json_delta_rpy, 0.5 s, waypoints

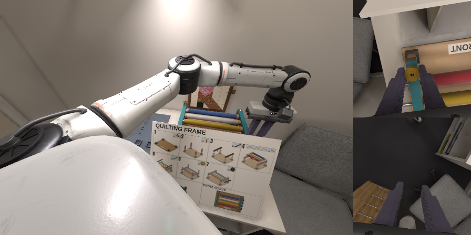R 320 -361 323, 0 0 -100, 61 79 0, 34. L 581 97 162, 0 0 -100, -59 80 0, 26. Base. Head 49 40. Camera 126 64 551, 50 58 -64, 75 -66 0

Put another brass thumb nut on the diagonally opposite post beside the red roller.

{"right": {"position": {"x": 0.1, "y": 0.0, "z": -0.1}, "rotation": {"roll": -0.1, "pitch": 0.1, "yaw": -0.5}}, "left": {"position": {"x": 0.3, "y": -0.2, "z": -0.5}, "rotation": {"roll": 0.0, "pitch": -0.2, "yaw": 0.2}, "grip": 0.29}}
